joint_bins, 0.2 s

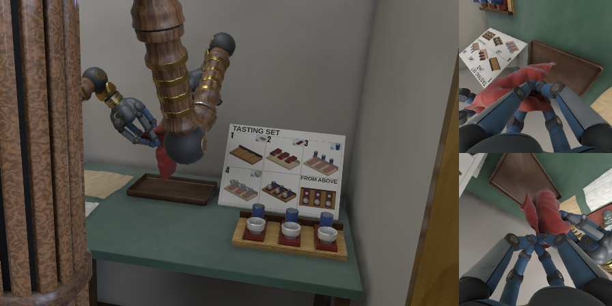R joints 19 18 -14 113 35 -110 -78, 672 -176 314, 27 45 -85, -9 89 45, 0, tips 0 -9 178, 13 3 179, -4 10 178, -13 0 180. L joints -32 7 17 106 31 -85 -15, 624 -75 211, 26 -63 -73, -74 36 -57, 0, tips 0 8 179, 10 1 183, -1 -11 180, -10 -1 181. Torso joints 561. Base. Camera -776 -558 617, 95 14 -28, 17 -98 6

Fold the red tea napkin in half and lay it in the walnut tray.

127 128 128 128 120 129 141 0 128 128 128 128 128 128 128 128 128 128 128 128 129 135 126 128 114 117 126 0 128 128 128 128 128 128 128 128 128 128 128 128 128 128 128 128
